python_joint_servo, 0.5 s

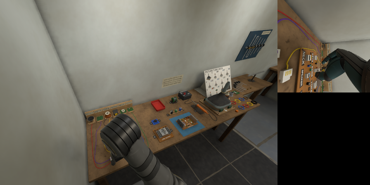R joints -38 34 -12 135 22 -46 -40, 470 124 845, 50 -36 -79, 76 62 20, 18, tips 13 18 104, 13 61 105, 6 36 62. Torso joints 555. Base. Camera 20 125 1543, 74 -31 -59, -39 -92 0
arm.servo_j([-0.664, 0.589, -0.210, 2.356, 0.375, -0.797, -0.702])
arm.gripper.move(0.018)
arm.move_thumb(0.013, 0.018, 0.104)
arm.move_index(0.013, 0.061, 0.105)
arm.move_middle(0.006, 0.036, 0.062)
torso.move(0.555)
base.move(0.000, 0.000, 0.000)

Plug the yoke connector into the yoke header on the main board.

arm.servo_j([-0.881, 0.660, -0.145, 2.195, 1.340, -0.761, -1.081])
arm.move_middle(0.006, 0.036, 0.063)
